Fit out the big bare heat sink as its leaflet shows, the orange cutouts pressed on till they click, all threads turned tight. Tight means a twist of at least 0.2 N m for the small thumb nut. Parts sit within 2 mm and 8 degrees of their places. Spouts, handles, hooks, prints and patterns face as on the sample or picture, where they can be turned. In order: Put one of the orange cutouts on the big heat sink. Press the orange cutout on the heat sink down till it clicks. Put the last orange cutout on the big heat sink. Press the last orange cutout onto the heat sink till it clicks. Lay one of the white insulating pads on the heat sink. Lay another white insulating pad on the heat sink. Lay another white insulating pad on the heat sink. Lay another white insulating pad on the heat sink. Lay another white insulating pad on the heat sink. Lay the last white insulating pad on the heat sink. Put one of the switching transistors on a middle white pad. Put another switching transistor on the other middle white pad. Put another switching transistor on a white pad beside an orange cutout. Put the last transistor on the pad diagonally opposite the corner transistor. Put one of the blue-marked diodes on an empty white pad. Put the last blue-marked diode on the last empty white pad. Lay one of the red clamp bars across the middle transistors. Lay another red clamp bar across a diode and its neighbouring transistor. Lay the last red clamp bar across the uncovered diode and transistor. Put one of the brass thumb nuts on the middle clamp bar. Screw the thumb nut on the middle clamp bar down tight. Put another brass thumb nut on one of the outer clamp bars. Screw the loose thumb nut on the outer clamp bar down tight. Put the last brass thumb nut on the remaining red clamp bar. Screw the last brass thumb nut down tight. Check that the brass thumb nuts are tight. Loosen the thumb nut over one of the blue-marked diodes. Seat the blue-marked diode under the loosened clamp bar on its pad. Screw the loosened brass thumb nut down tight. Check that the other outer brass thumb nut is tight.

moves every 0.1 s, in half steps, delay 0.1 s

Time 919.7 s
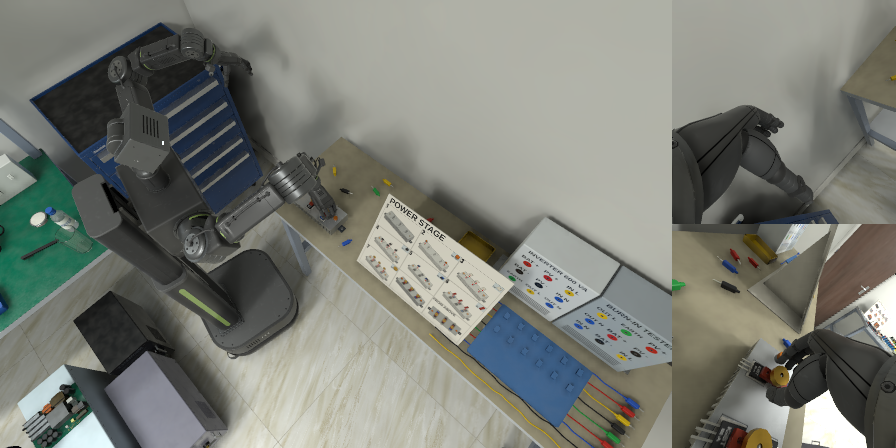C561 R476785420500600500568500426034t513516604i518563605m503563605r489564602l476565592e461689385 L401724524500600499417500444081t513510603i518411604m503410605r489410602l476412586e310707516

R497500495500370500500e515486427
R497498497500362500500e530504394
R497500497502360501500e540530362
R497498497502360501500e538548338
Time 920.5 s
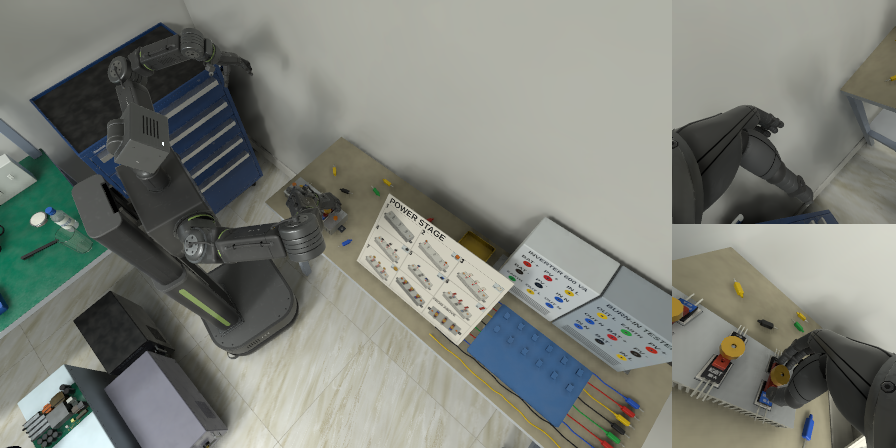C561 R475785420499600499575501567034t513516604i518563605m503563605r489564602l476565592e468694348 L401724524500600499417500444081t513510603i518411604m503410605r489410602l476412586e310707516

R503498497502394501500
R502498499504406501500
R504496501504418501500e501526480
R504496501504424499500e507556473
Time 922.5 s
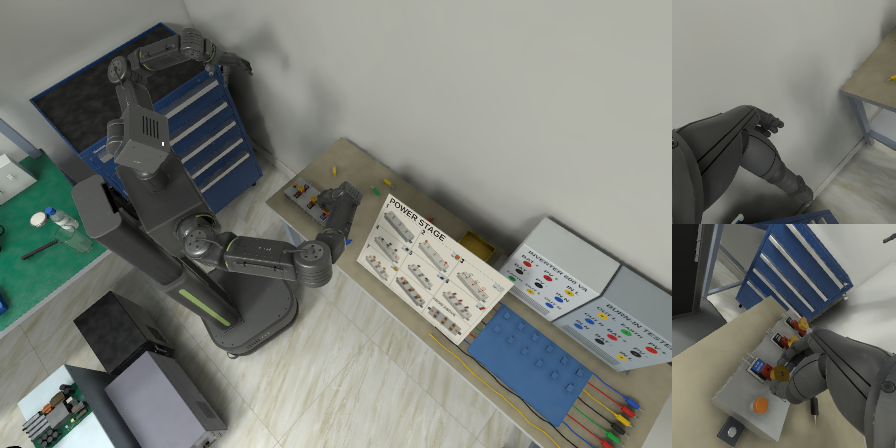C561 R476785419501600499426501568019t513525603i517557605m503557604r489553602l477554592e472717340 L401724524500600500417500444081t513510603i518411604m503410605r489410602l476412586e310707516

R498500499502624499500t501514495i500489497e477466446
R496500499502614501500t501514495m500495498e482474464
R496500501504606501500t501515495i499488497m501494499r500498500l500499500e489506470
R498500501502606501500
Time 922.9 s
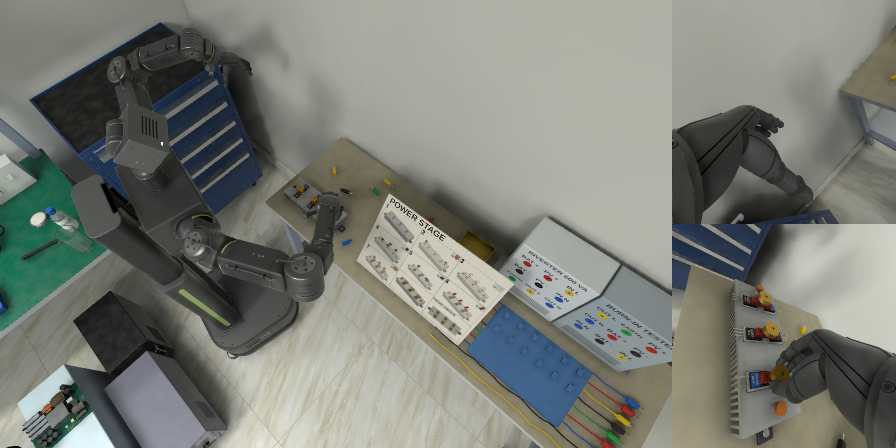C561 R476785419501600498492502600018t513526603i519557605m503557605r489552602l477554592e468712330 L401724524500600499417500444081t513510603i518411604m503410605r489410602l476412586e310707516

R499500502502616499500r500499500
R502498501502628499500
R502498501502638499500
R501498502501642498500t504515495e533502602
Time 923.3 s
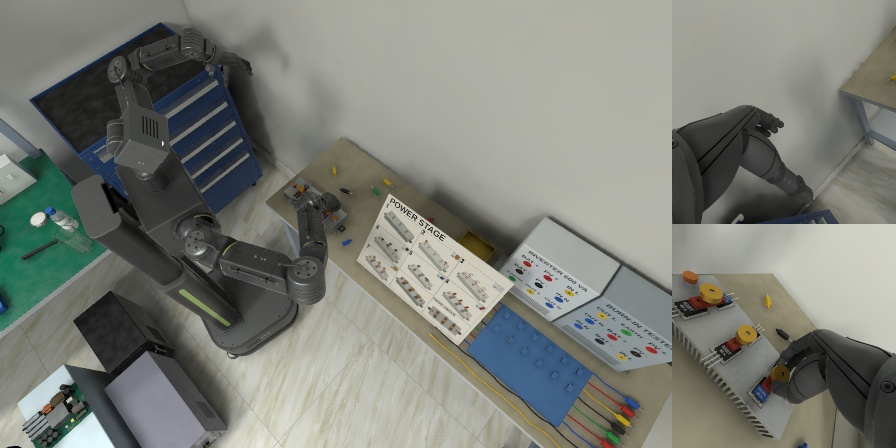C561 R475785420499600499562501578018t511526604i519556605m503557605r489551602l477553592e468716329 L401724524500600500417500444081t513510603i518411604m503410605r489410602l476412586e311707516

R501500502501642498500e530456640
R499500502499640498500e511394679
R502500499497642497500e484364698
R503498497497642497500e461374690
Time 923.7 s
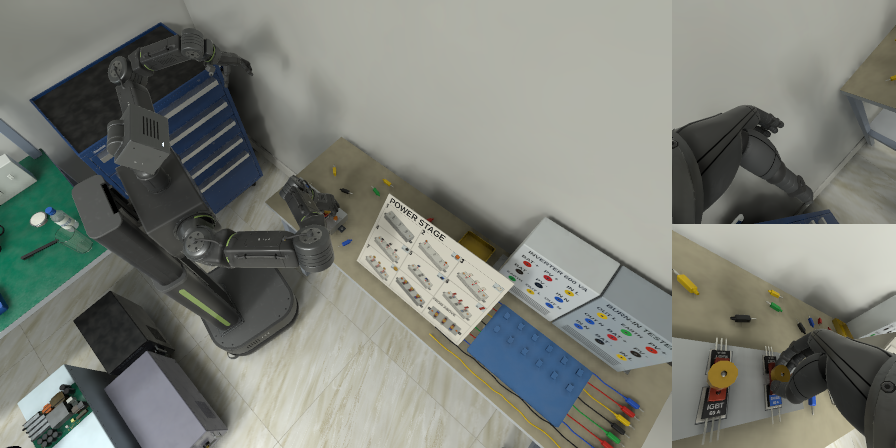C561 R475785420498600501600502508018t511526604i519556605m503557605r489551602l477553592e473711348 L401724523500600500417500444081t513510603i518411604m503410605r489410602l476412586e311707516

R503498497497644497500t505516495m500494498e448406668
R503498497496630499500e446436637
R503498497498602499500e453458599
R501498496498566499500t502510497i499494498m500497499e467476564
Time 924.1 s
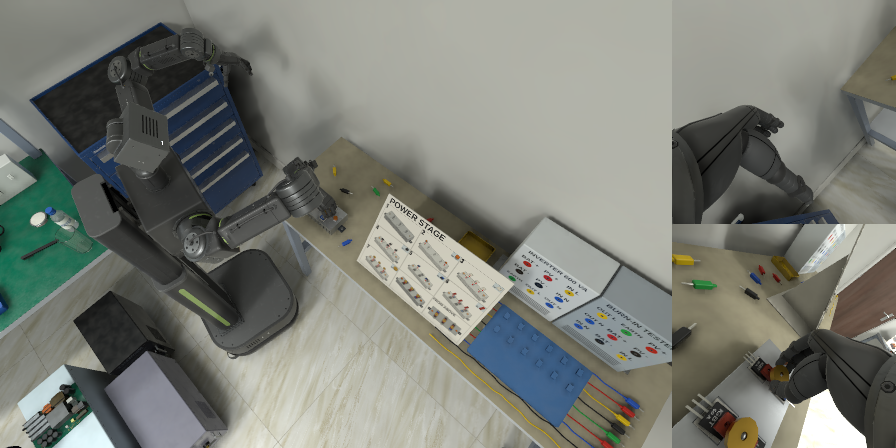C561 R476785420500600501581500441018t513525604i519555605m503556605r489551602l477553592e466693377 L401724524500600499417500444081t513510603i518411604m503410605r489410602l476412586e311707516

R501498498500536500500t500502500i500499500m501500500e478486538
Rt499500500i500501500m500501500r500501500l500501500
Rt500499500i500502500m500502500r500502500l500502500
R501498498500502500500i500502500m500503500r500503500l500503500
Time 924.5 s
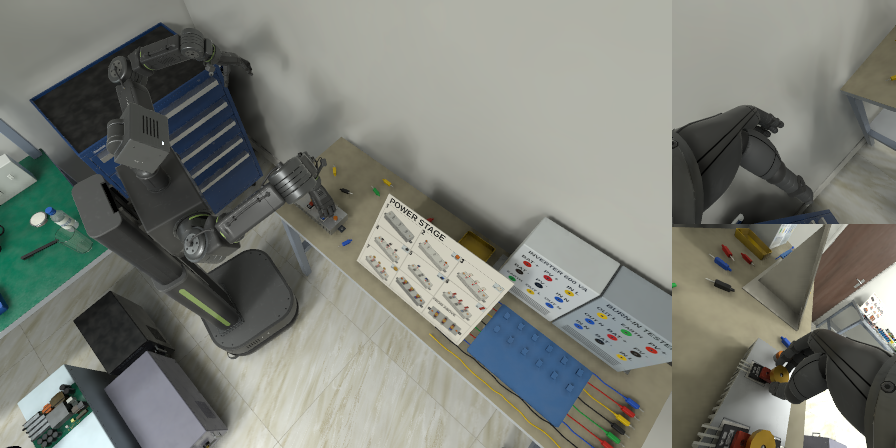C561 R476785420500600500560500420020t512523604i519556605m503556605r489551602l477553592e461689385 L401724524500600500417500444081t513510603i518411604m503410605r489410602l476412586e311707516

Rt501498500i500503500m500503500r500503500l500503500
Rt501494500i500505500m500505500r500509500l500509500
Rt500493500i499504500r500509500l500509500
Rt500498500i499500500m500499500r500504500l500504500
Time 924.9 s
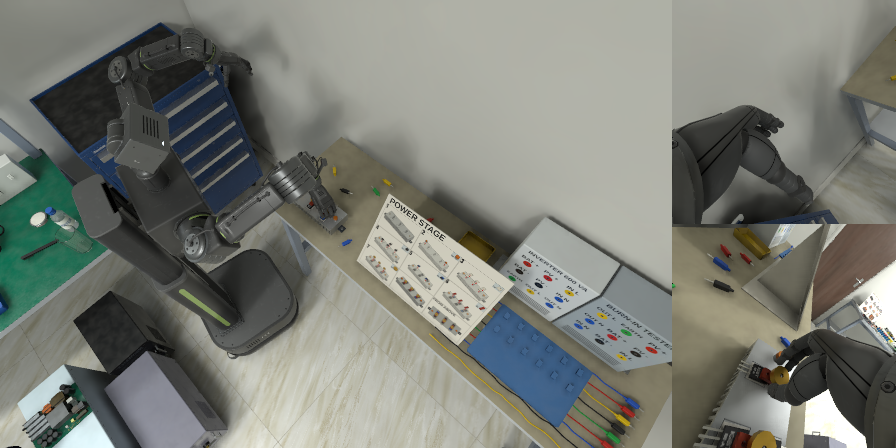C561 R476785420500600500559500419027t513521604i519560605m503560605r489556602l477558592e461689385 L401724524500600499417500444081t513510603i518411604m503410605r489410602l476412586e311707516

Rt500498500i499501500m500501500r500503500l500503500
hold
R499500498
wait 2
R499500498500486500500
R499502498500466500500e496490499
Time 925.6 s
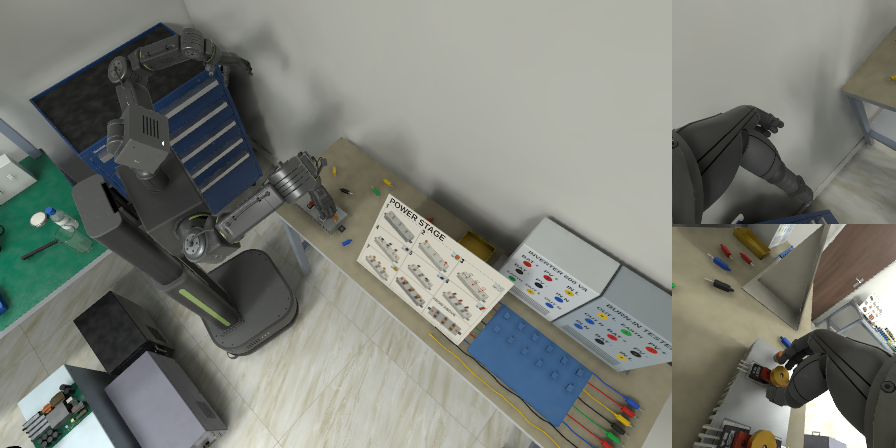C561 R476785420500600500559500419034t513516604i518562605m503563605r489563602l477565592e461689385 L401724524500600499417500444081t513510603i518411604m503410605r489410602l476412586e310707516

R499502498500430500500
R499500498500400500500
R497500497499378502500e513486433
R497498497500370500500e530504400
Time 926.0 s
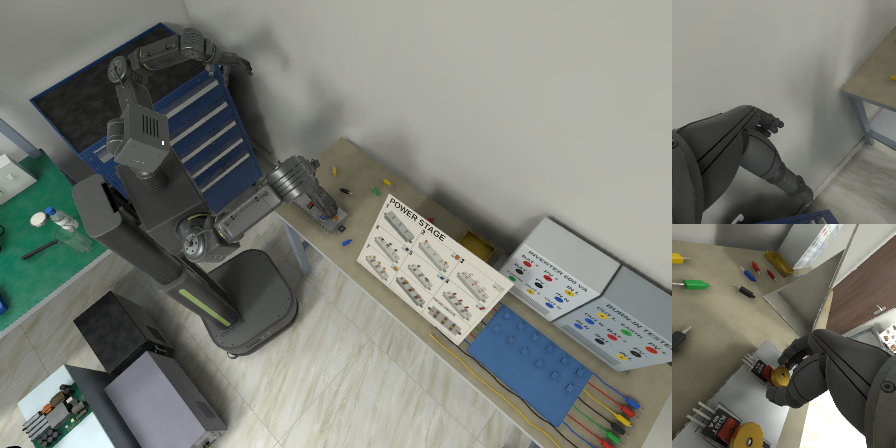C561 R476785421500600500582500443034t513516604i518562605m503563605r489563602l477565592e461686383 L401724524500600499417500444081t513510603i518411604m503410605r489410602l476412586e310707516

R495500495500368500500e542528370
R497498495502368501500e539542349
R497500495502368501500e532556339
R497498495502366501500e517564341
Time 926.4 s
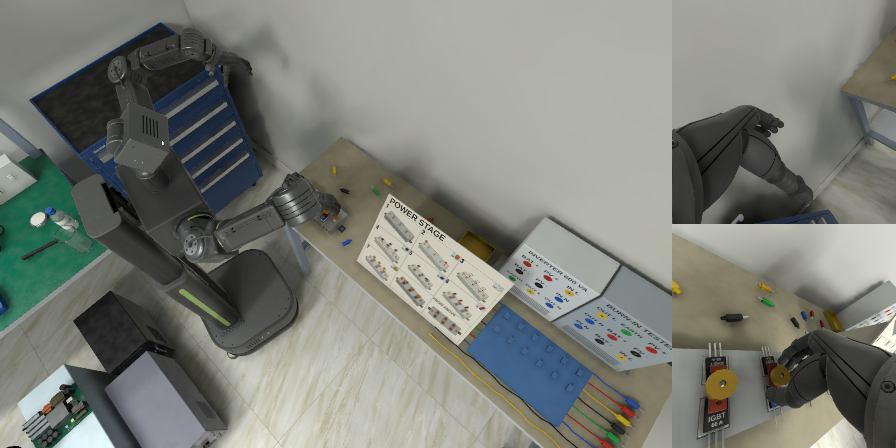C561 R475785420500600499599501516034t513516604i518562605m503563605r489563602l477565592e466689364 L401724524500600499417500444081t513510603i518411604m503410605r489410602l476412586e310707516

R499500496502366501500e505562355
R500500494502370501500e495554385
R502500494502386501500
R501498496504404501500
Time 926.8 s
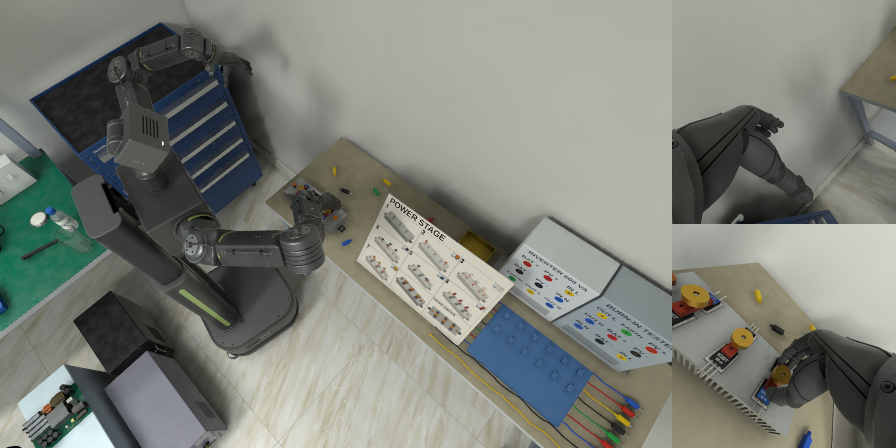C561 R475785420500600498558502581034t513516604i518563605m503562605r489563602l477565592e468698340 L401724524500600499417500444081t513510603i518411604m503410605r489410602l476412586e310707516

R502498499504418501500e499520479
R502498501504436501500t500506500i500494500m500495501r500495500l500495500e504528486
R502498501502458499500t500511500i500489500m500490500r500489500l500490500
Rt500505500i500497500m500499500r500494500l500494500e503526488
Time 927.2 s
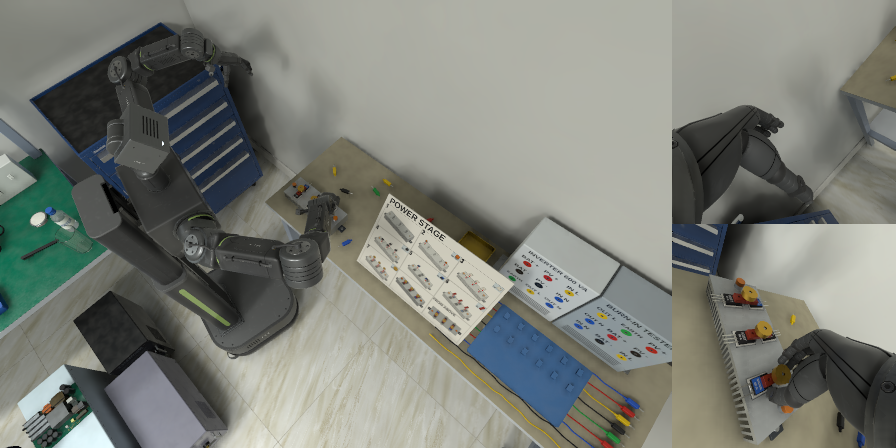C561 R475785420500600499511501599031t513517604i518561605m503561605r489562602l477564592e467702334 L401724524500600499417500444081t513510603i518411604m503410605r489410602l476412586e311707516

R498498499500494500500t501515496i499493498m500497499r500496500l500495500
R499498498500502500500t503525489i499487495m501495497
Rt504532484i499482493m501491496
R498498499500516500500t504529486e500508492
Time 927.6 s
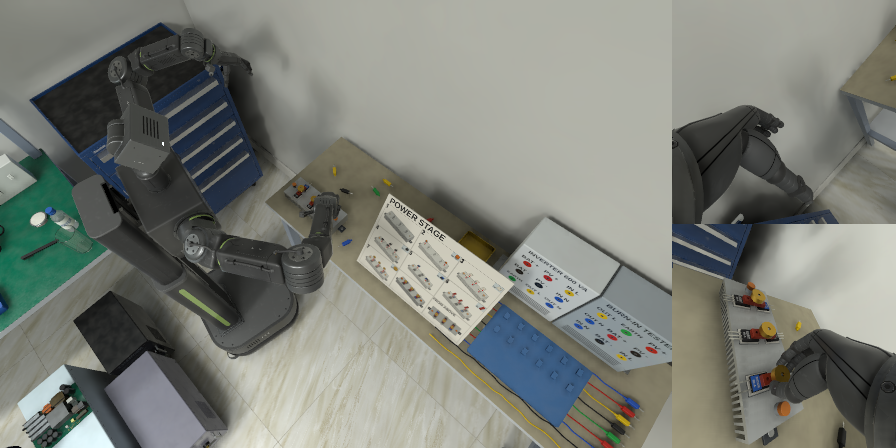C561 R475785420500600499502501600019t513525604i518556605m503557605r489555602l477556592e468705332 L401724524500600500417500444081t513510603i518411604m503410605r489410602l476412586e311707516

R498500501500542500500t503530486i499480493m500489497r500497500l500498500e501524488
R498500501500566500500
R498500501501588498500t504530485
R500498500501608498500m501489496
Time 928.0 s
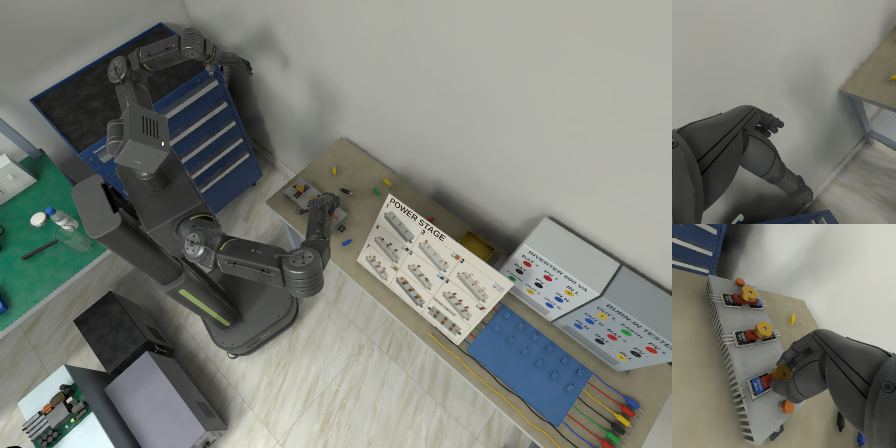C561 R475785419499600499515501599017t512527603i517556605m503557605r489553602l477554592e468708330 L401724524500600500417500444081t513510603i518411604m503410605r489410602l476412586e311707516

R502498501501626498500
R504498501501636498500e528516582
R502498501501628496500e529500603
R502498501501604496500e521478603
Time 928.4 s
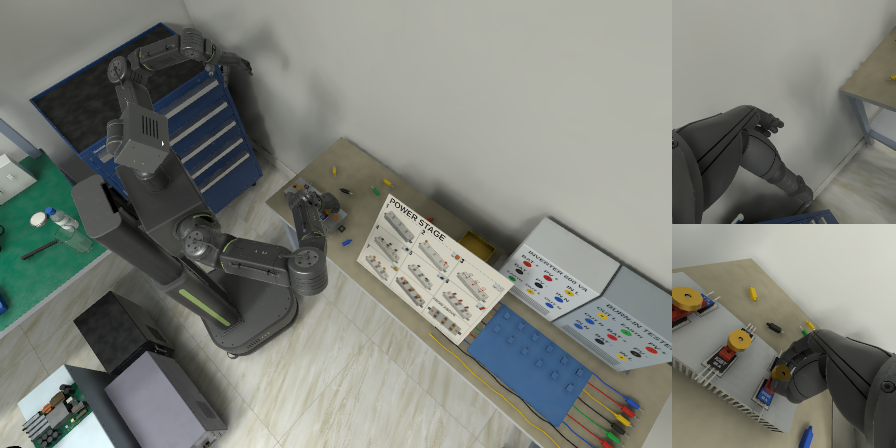C561 R475785420499600499577502563017t512527604i518556605m503557605r489551602l477553592e470713336 L401724524500600499417500444081t513510603i518411604m503410605r489410602l476412586e311707516

R502498499501578498500e510462589
R503498497500562500500e500452581
R503498497500556500500e494450577
R503498495498556499500t509531485i499483494e491450576
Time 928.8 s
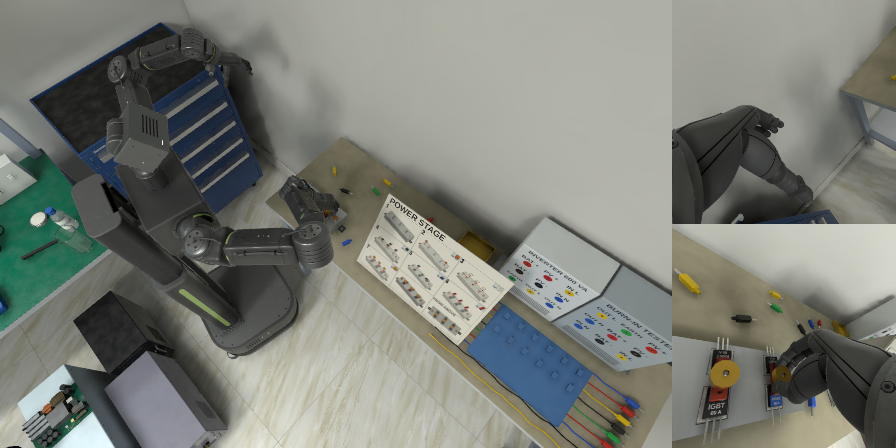C561 R475785421500600500599500515017t509526603i518555605m503557605r489551602l477553592e473709351 L401724524500600499417500444081t513510603i518411604m503410605r489410602l476412586e310707516

R503498495498556499500e487450575
R502498494498556499500t511530486e483452574
R503498495500554500500e480456569
R502498494500554500500t512529487i497485494e479462565
